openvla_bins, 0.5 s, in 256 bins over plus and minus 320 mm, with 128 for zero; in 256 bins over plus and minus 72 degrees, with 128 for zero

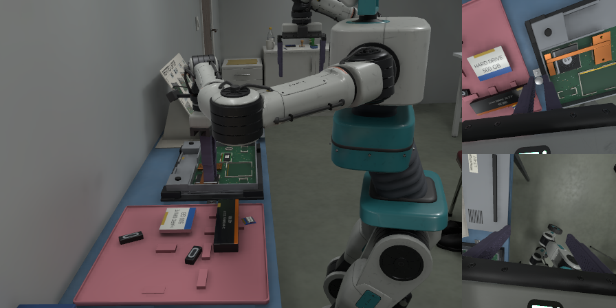R 244 -284 1536, 4 94 35, 100 -3 -5, 128. L -51 49 1087, 4 94 35, 21 -35 91, 19. Base. Camera 503, -4 -94 -35

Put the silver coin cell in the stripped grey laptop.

128 128 128 128 128 128 255 135 109 178 128 128 128 34 128 128 128
